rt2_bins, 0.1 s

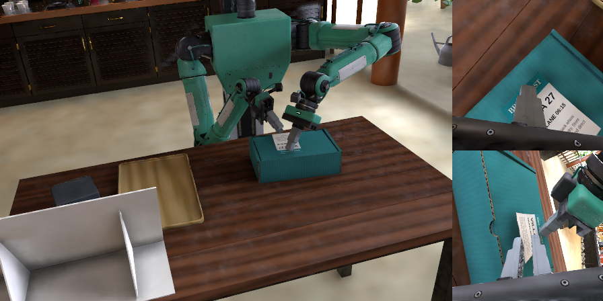R 565 -16 111, 86 30 -41, 44 -5 90, 12. L 677 -15 96, 28 -47 -83, -86 -51 0, 0. Base. Camera 1827 -383 749, -87 13 -48, 18 98 -7

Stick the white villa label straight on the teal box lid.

0 119 125 125 129 144 128 236 128 128 128 128 128 128 255 128 128 128
